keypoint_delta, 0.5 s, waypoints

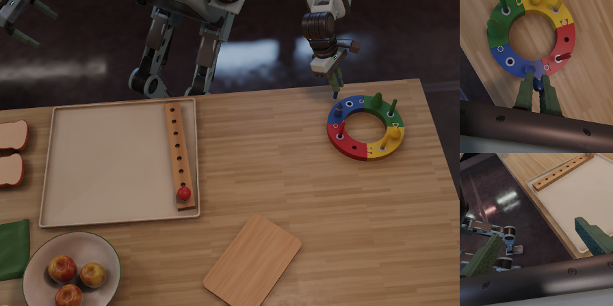R -572 1221 1212, 79 56 -25, -29 -2 -96, 110. L 277 1307 1056, 34 91 -24, -57 0 -82, 11. Base. Camera 1464, -2 84 54, 100 2 0

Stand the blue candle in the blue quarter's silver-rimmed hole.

R500500500 L555560528513499513502499509 B500500500
